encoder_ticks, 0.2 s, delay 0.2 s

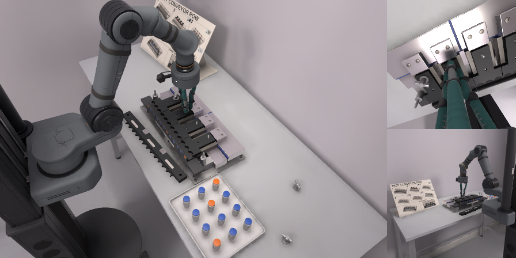R joints -13 0 17 116 -12 53 -29, 528 112 926, 4 3 -100, 44 -90 -1, 18. Torso joints 709. Base. Camera 209 -660 1746, 27 60 -75, 92 -40 1
1900,2052,2238,3362,1907,2650,1721,18,709,0,0,2048

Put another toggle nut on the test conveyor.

1794,2185,2242,3356,1871,2655,2202,0,709,0,0,2048
